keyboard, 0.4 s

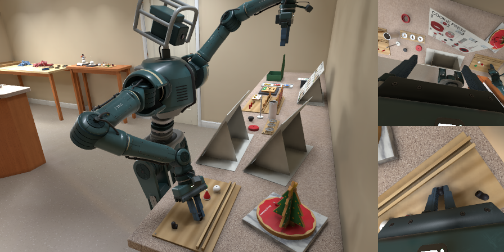R 9 617 688, 29 90 -33, -74 -1 -67, 15. L 421 113 1199, 0 100 0, -42 0 -91, 110. Base. Camera 1522, -2 39 92, 100 4 0

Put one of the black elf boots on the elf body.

R> r7 x3
